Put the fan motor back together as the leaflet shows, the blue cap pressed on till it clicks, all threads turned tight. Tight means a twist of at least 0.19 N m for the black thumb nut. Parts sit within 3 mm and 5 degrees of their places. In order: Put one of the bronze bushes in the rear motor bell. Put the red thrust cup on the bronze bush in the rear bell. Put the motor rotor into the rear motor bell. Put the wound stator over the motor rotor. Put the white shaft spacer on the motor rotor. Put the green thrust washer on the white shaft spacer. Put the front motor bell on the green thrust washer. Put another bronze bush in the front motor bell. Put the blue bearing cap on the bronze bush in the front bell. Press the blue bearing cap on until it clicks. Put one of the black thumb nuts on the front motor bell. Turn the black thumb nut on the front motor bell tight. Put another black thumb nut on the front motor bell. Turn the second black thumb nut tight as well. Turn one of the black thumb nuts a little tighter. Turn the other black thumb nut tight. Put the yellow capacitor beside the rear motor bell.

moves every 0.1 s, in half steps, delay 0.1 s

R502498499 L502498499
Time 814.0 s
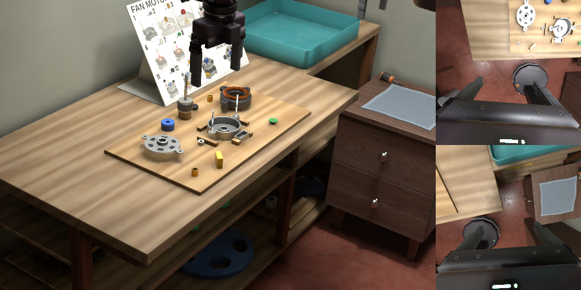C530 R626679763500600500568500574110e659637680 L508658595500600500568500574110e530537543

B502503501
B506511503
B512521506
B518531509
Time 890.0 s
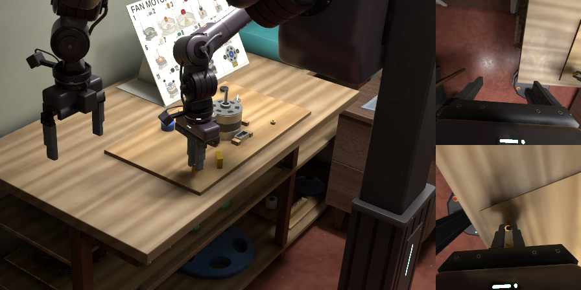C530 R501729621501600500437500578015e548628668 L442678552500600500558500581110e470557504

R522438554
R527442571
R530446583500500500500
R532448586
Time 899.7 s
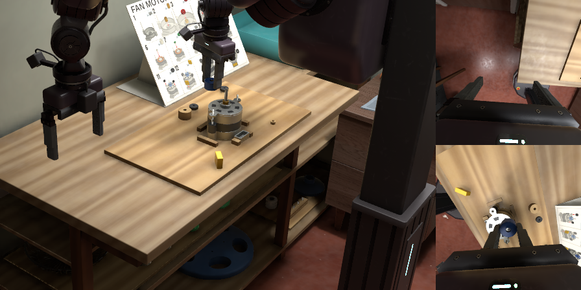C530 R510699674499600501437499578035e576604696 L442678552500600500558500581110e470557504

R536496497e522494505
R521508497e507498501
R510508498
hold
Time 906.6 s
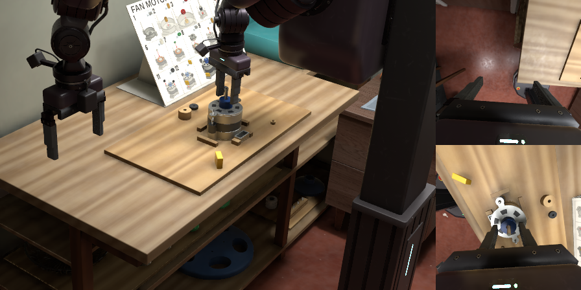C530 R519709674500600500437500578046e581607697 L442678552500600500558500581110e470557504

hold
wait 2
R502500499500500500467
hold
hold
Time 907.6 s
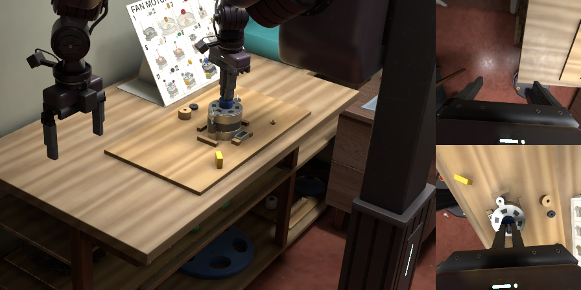C530 R519708674500600500437500578013e581607697 L442678552500600500558500581110e470557504

R502506499
R503512501
R503516501
R502518499
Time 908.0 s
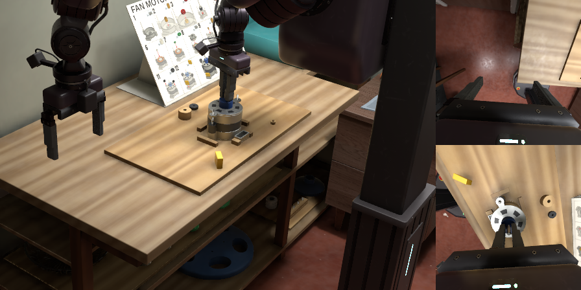C530 R519709674500600500437500578013e581608696 L442678552500600500558500581110e470557504

R502526499
R504530500
hold
R504522500
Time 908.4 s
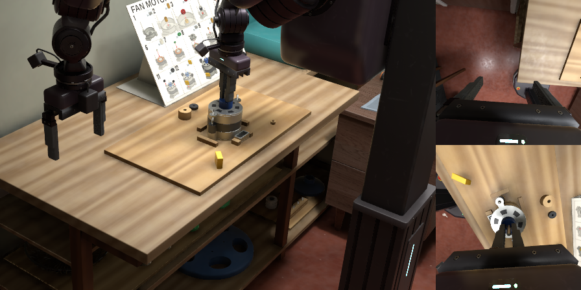C530 R519710674500600501437499578013e581608696 L443678552500600500558500581110e470557504

R504512500
R504502500
R504490498
R504486498
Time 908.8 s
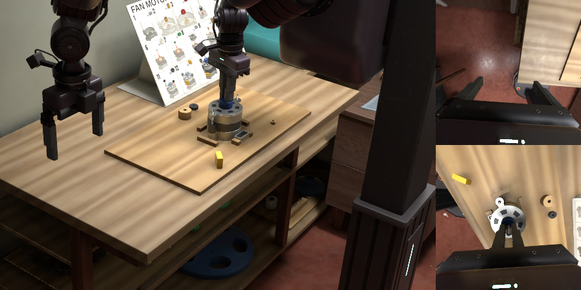C530 R519710674500600500437500578013e581608696 L442678552500600500558500581110e470557504

R504488498
hold
hold
hold
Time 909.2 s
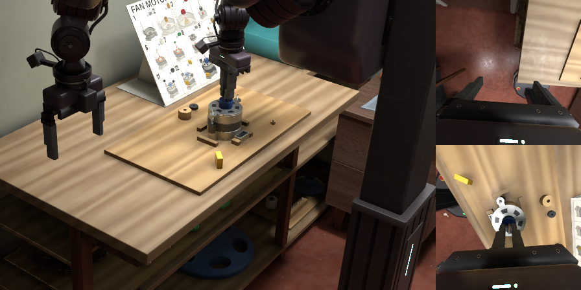C530 R519708674500600500437500578013e582607697 L442678552500600500558500581110e470557504

R501500502500500500533
hold
R502498499
hold
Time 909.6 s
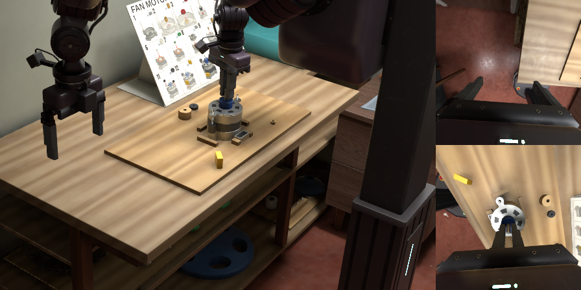C530 R519708674500600500437500578013e581607697 L442678552500600500558500581110e470557504

hold
hold
hold
hold
R502504499
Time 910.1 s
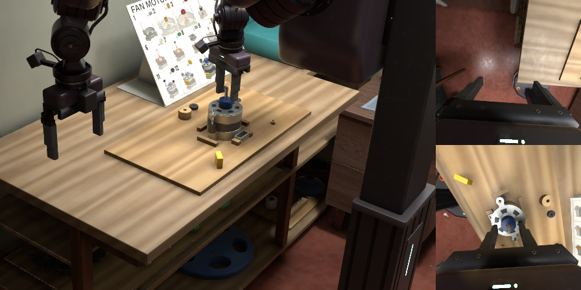C530 R519708674500600500437500578046e581607697 L442678552500600500558500581110e470557504

R504514498
R504520498
R503520501
R503516501
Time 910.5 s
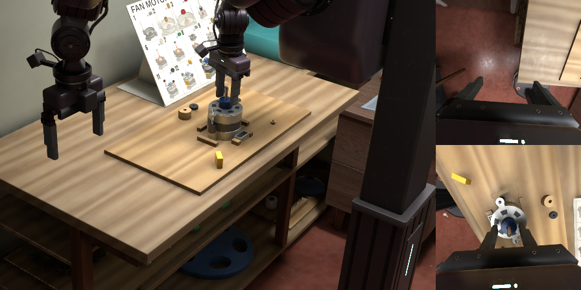C530 R519711674500600500437500578046e581608696 L442678552500600500558500581110e470557504

hold
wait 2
R502498499500500500460
R502500499500500500460
R501500502500500500460
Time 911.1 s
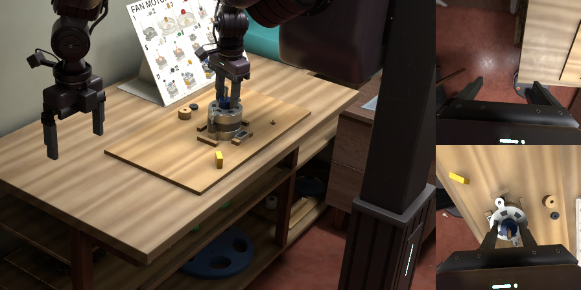C530 R519713674500600500437500578046e581609696 L442678552500600500558500581110e470557504

hold
R502498499
R502498499500500500465
hold
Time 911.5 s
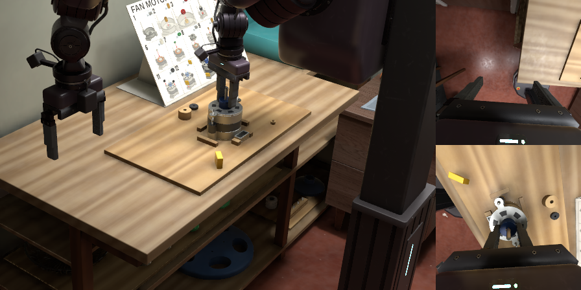C530 R519713674501600500437500578035e580609696 L442678552500600500558500581110e470557504

hold
R502496499
R502494499e496492502
R504494498
R504496498
hold
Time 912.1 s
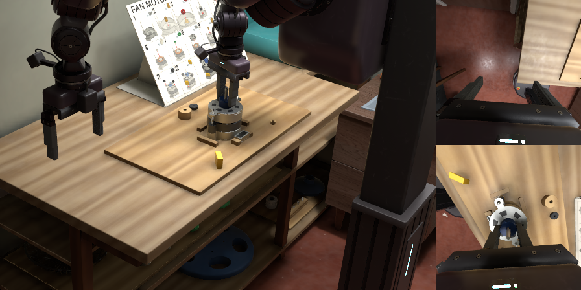C530 R519712674501600500437500578035e580608696 L442678552500600500558500581110e470557504

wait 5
R502500499
R502502499
R502502499
R502502499
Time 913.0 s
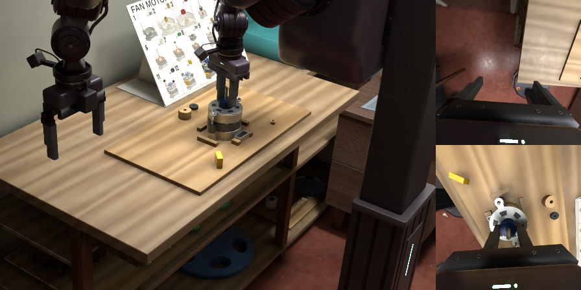C530 R519713674501600500437500578035e580609696 L442678552500600500558500581110e470557504

hold
hold
R504500498500500500511
hold
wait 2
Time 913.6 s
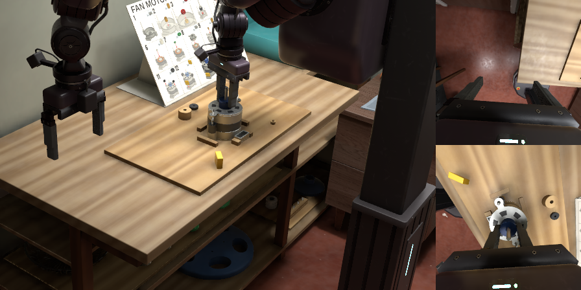C530 R519713674501600500437500578037e580609696 L442678552500600500558500581110e470557504

hold
hold
R501490502
R502476504
R508464512
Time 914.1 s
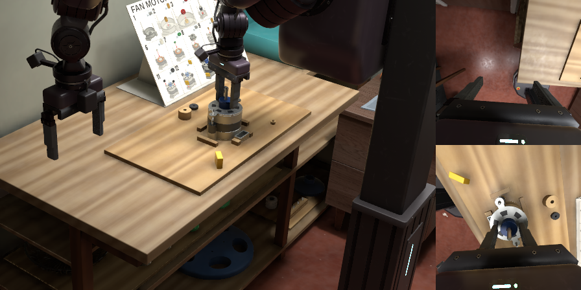C530 R519713674501600500437500578046e580609696 L442678552500600500558500581110e470557504

R516454526
R523464547
R528486568
R530510583
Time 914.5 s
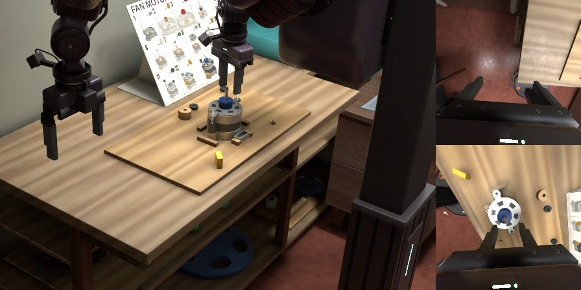C530 R521705678501600500437500578046e586604698 L442678552500600500558500581110e470557504

R527528589e521498502
R519540590e502502499
R507542593
R495540592
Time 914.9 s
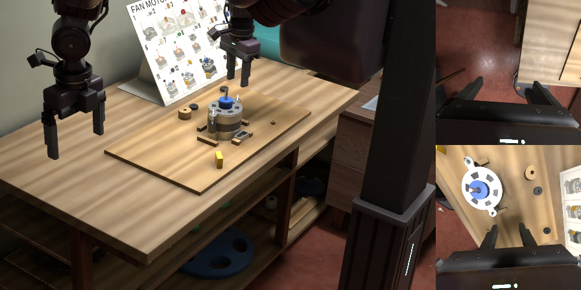C530 R527710699501600500437500578046e591604699 L443678552500600500558500581110e470557504

R485538590
R479536581
R478532573
R480524557
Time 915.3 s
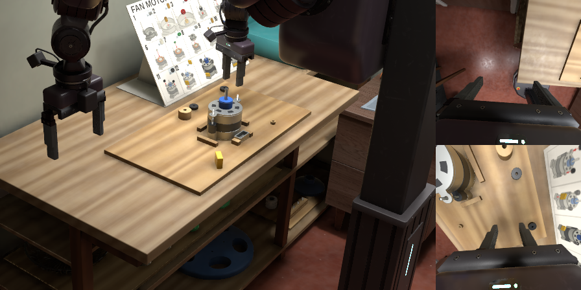C530 R524719719501600500437501578046e581608696 L442678553500600500558500581110e470557504

R488514536
R496504520
R501500506
hold
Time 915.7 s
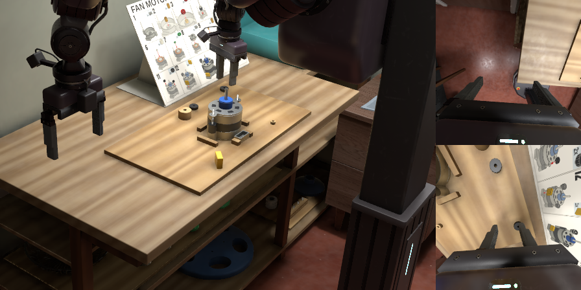C530 R520723729501600500437501578046e571612692 L442678552500600500558500581110e470557504

hold
hold
hold
hold
R503498497
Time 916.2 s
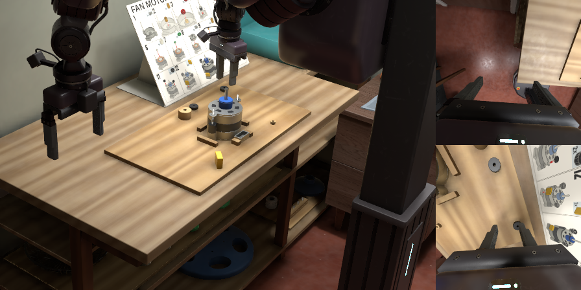C530 R520723729501600500437500578046e571613692 L442678552500600500558500581110e470557504

R503496497
hold
hold
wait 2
Re497516493
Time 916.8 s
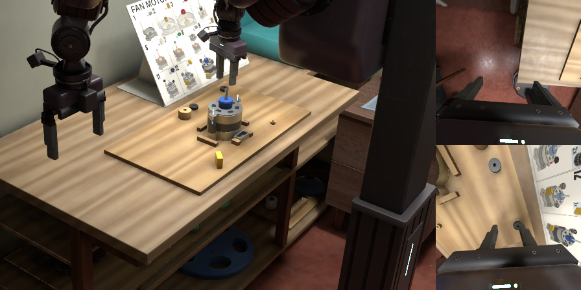C530 R520723729501600500437500578046e572612692 L442678552500600500558500581110e470557504

Re500530489
Re501530488
Re500526489
Re497526488
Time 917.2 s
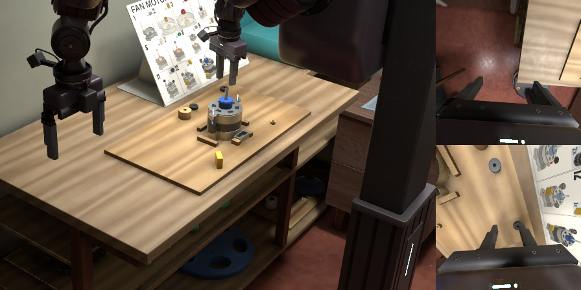C530 R520723729501600500437500578046e573617691 L442678552500600500558500581110e470557504

Re497524488
Re494524487
Re496524486
Re496524486
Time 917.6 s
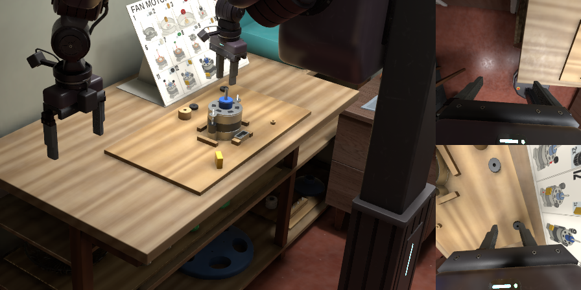C530 R520723729501600500437500578046e575622690 L442678552500600500558500581110e470557504

Re496522486
Re496522486
R501498497e498522486
Re498522486
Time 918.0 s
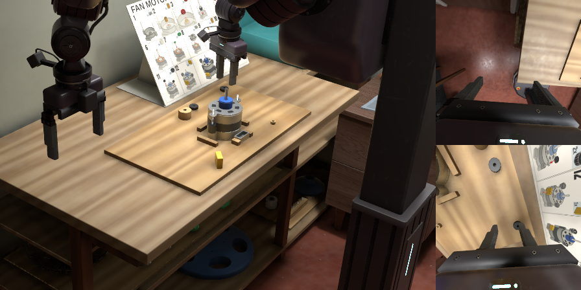C530 R520723729501600500437500578046e576627687 L442678552500600500558500581110e470557504

Re498520486
Re497520484
Re497522484
Re498524481
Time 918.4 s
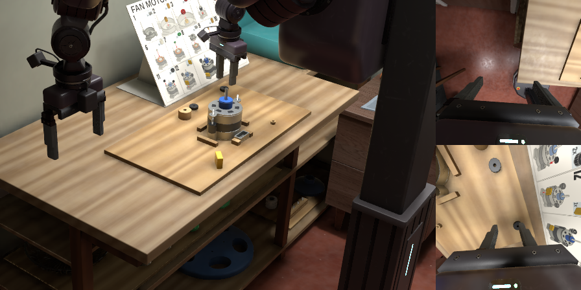C530 R520723728501600500437500578046e577632684 L442678552500600500558500581110e470557504

R502498499e498524481
Re497522479
Re496524477
Re496524476
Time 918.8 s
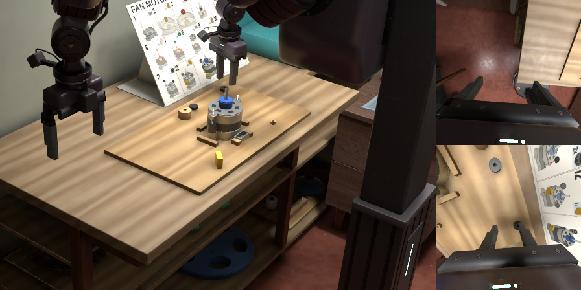C530 R520723728501600500437501578046e578638680 L442678552500600500558500581110e470557504

Re497524473
Re497524473
Re496524471
Re494522472
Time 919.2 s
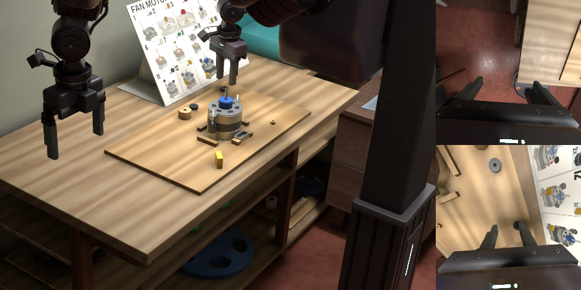C530 R520723728501600500437500578046e578644674 L442678552500600500558500581110e470557504

hold
hold
R503498501501500502491
R503498507
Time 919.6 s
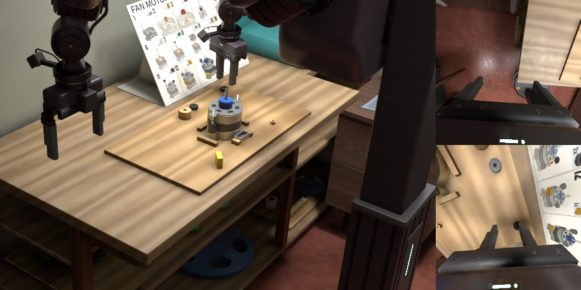C530 R520723728501600500437500578046e578647670 L442678552500600500558500581110e470557504

R502500514
R502504523
R502510530
R503512525
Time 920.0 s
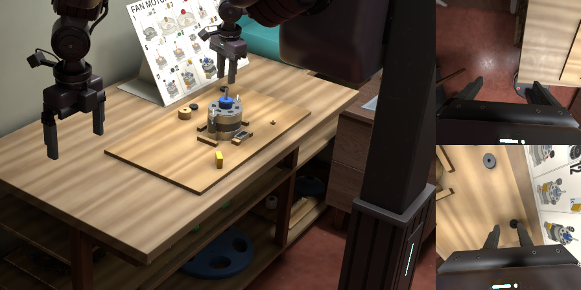C530 R520724733500600500437500578037e577645672 L442678552500600500558500581110e470557504

R503510516
R503504507
hold
hold
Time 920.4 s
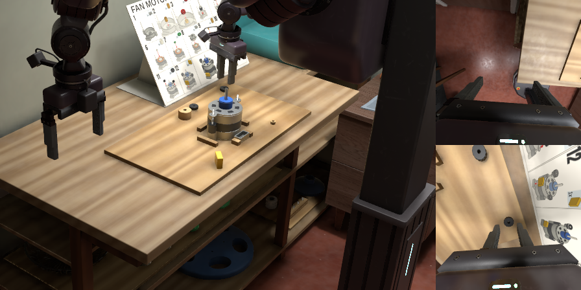C530 R520726736500600500437500578037e575641676 L442678553500600500558500581110e470557504

R501516502
R499534507
R498532505
R500522500
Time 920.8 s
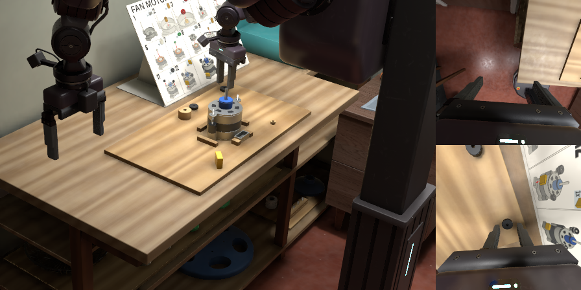C530 R520731737500600500437500578037e572639677 L442678552500600500558500581110e470557504

hold
R505500496
R503496497500500500500
hold
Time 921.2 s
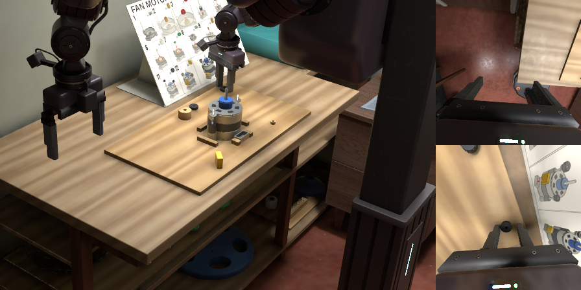C530 R520734738500600500437500578037e570637677 L442678552500600500558500581110e470557504

hold
hold
hold
R505496496
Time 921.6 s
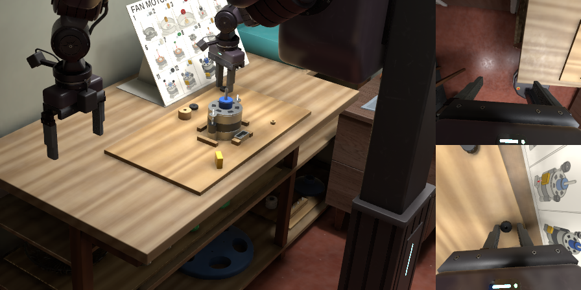C530 R520734738500600500437500578037e569636678 L442678552500600500558500581110e470557504

hold
hold
R503496497
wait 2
R503496497500500500463
hold
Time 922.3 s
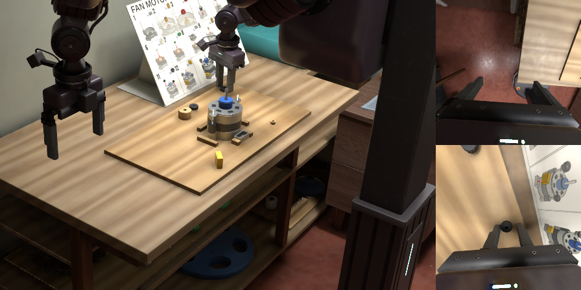C530 R520733737500600500437500578037e570637677 L442678552500600500558500581110e470557504

hold
hold
hold
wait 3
R503492497 L502494499
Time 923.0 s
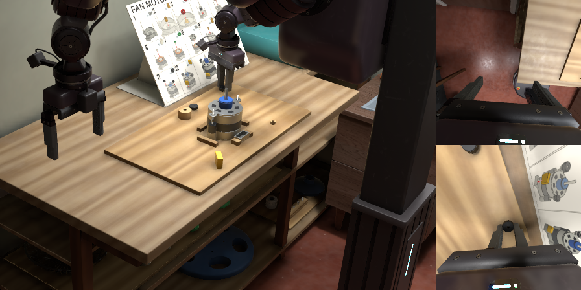C530 R520733737500600500437500578023e569637677 L442678552500600500558500581110e470557504

R503478497e497482499 L502480499e496484506
R505464498e497464499 L504464498e496466506
R505454496e496456500 L504456498e496458506
R504458494e496456500 L503460497e494462507
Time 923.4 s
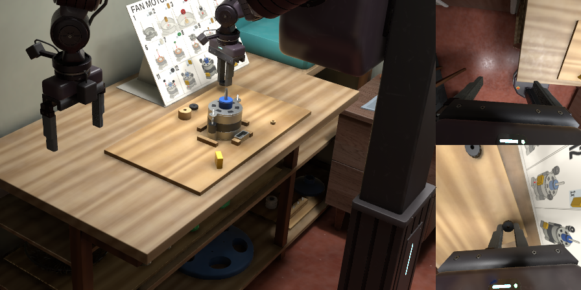C530 R520728738500600500437500578023e570634677 L442672553500600500558500581110e470553504

R503466497e490456502 L501468497e493468510
R503482497e490472502 L502484499
hold
hold
